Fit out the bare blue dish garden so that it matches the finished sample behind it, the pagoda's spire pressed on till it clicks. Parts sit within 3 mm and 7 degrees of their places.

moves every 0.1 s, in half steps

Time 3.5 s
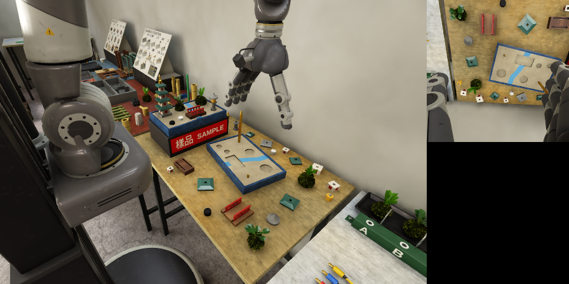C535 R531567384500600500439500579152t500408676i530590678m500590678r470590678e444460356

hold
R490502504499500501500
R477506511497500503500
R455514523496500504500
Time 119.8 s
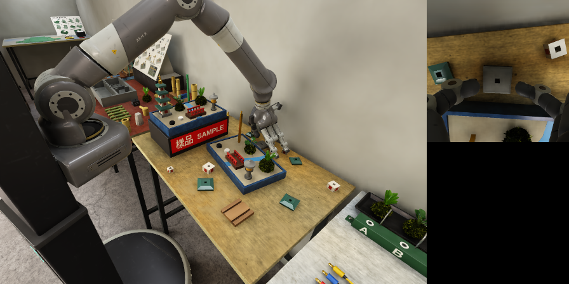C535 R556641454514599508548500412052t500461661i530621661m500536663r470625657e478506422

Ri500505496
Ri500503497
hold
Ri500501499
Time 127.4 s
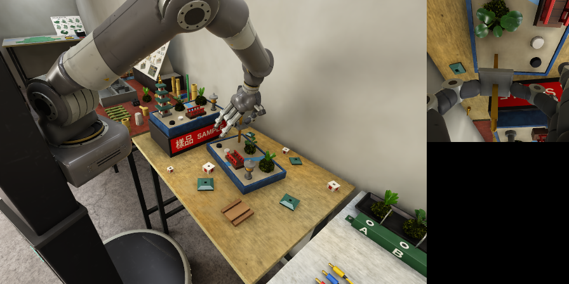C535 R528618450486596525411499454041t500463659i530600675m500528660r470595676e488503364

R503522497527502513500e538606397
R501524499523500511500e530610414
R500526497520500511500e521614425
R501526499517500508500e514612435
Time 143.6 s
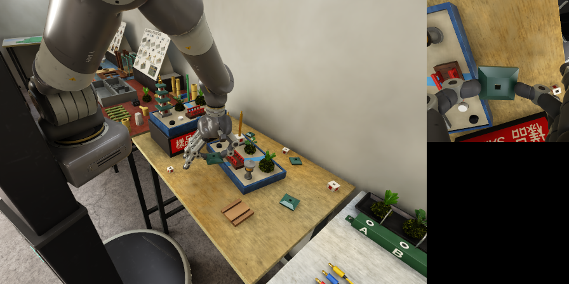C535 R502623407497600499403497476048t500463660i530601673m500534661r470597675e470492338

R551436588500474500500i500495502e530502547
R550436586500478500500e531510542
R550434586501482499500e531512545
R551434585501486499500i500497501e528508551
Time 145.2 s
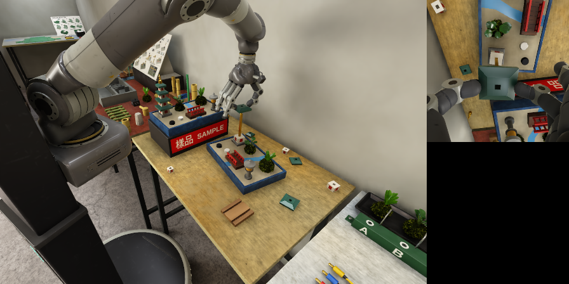C535 R529598451498600499411497454048t500463660i530594676m500534661r470595676e486499368

R500516500501502499500
R500520500
R499520499
R499524499
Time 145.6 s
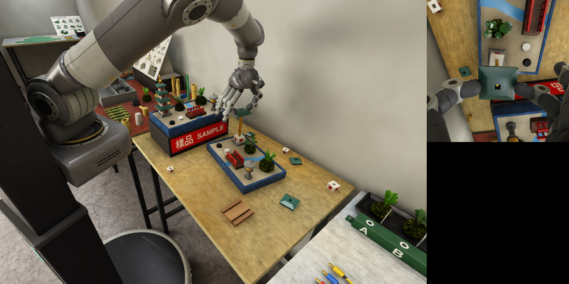C535 R529602451498600499411498455048t500463660i530594676m500534661r470595676e487501368

R500530500501500501500
R501542499511500506500
R501552496523500511500
R500550494533500518500e528572424
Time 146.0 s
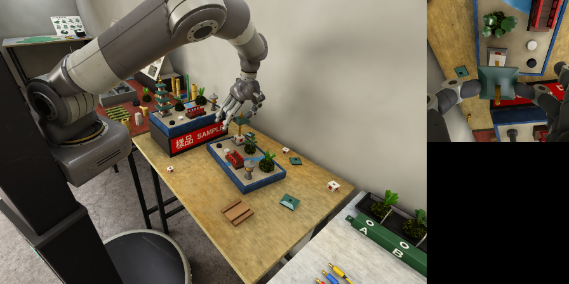C535 R529612451492599511411498455048t500463660i530594676m500534661r470595676e491507363

R503544494538502521500e525588409
R503544494541502521500
R503546494540502520500
R501552496531502514500e511600438
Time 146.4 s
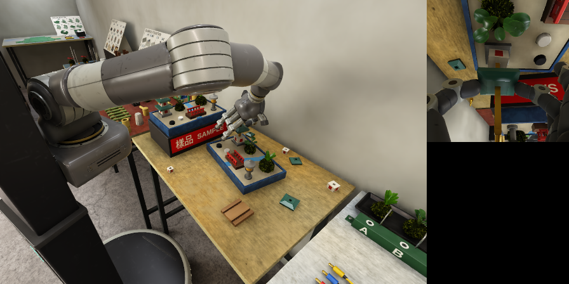C535 R529622451478590538411498455048t500463660i530594676m500535662r470595676e495527345

R500554497518500507500e508598455
R500542500508500503500e506568477
R500524500t500506498m500490496e503534492
Rt500502499m500497499
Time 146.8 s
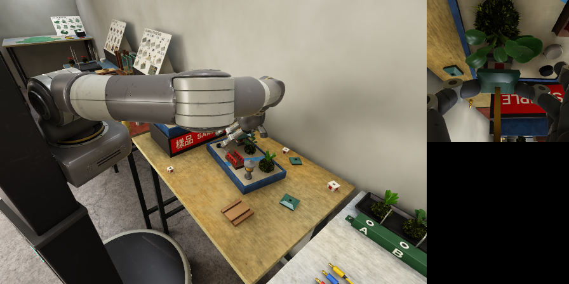C535 R529630451476587544411498455048t500463660i530594676m500535662r470595676e496542339

Rt500499501m500501501
Rt500498503m500502504
R500498500t500496506m500504506
Rt500495507m500505507
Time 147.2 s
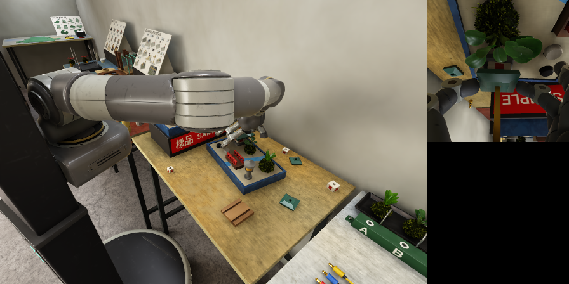C535 R529630450477587544411498455055t500460664i530594676m500538667r470595676e496542339

Rt500497506i500514493m500504506r500514492
Rt500499503i500517491m500502503r500517491
Ri500520488r500517490
R500498500i500517488r500514490
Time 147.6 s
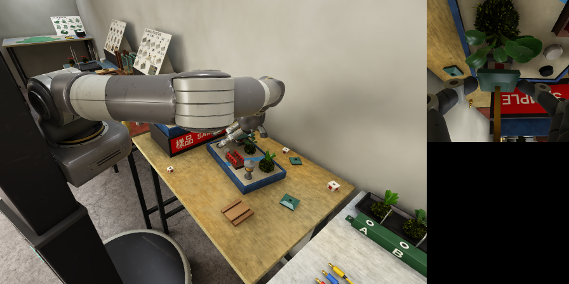C535 R529630450477587544411498455061t500457669i530614666m500541671r470612666e496542339

R500484500t500500499i500513490r500513490
R503468497500502500500t500501498i500508493m500497495r500510492
R518454484497512500500t500508491m500489489
R537448469494522497500t500508494i500501499m500498500
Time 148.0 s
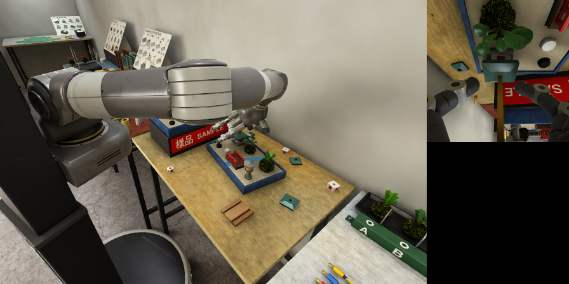C535 R532622448480588544408498461048t500462664i530624657m500534664r470624658e495538338

R561458450493536496500t500503498i500497503m500497501r500497503
R579470438490548496500t500498499i500501500m500498496r500501499e477460475
R589480433487552496500t500503496m500498493r500501499e480464483
R592488431486554497500t500500496m500500495e484462496
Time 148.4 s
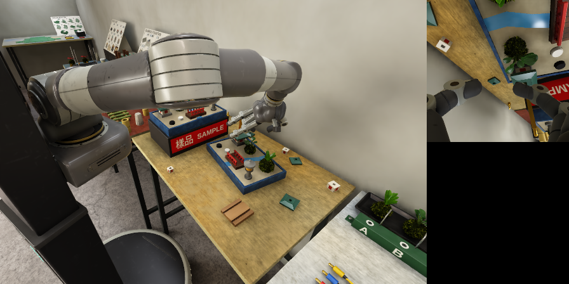C535 R550616434498591540400499496044t500465659i530625657m500533661r470624657e490529333

R592492431486554497500t500500497m500498498e492468506
R592494431486554497500t500500499e497474514
R592504431486554500500t500502500m500497500e504480524
R592510433484554501500e511488534
